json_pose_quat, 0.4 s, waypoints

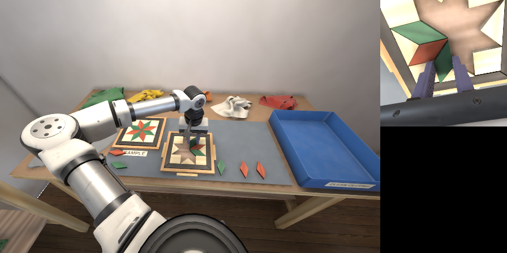R 666 11 43, 1 0 -100, 1 100 0, 28. Base. Camera 251 4 545, 71 3 -71, 5 -100 0
{"arm": {"position": [0.666, 0.011, 0.043], "rotation": [0.003, 0.004, 1.000, 0.000], "gripper": 0.028}, "base": [0.000, 0.000, 0.000]}

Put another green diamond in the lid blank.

{"arm": {"rotation": [0.003, 0.003, 1.000, 0.000], "gripper": 0.043}}
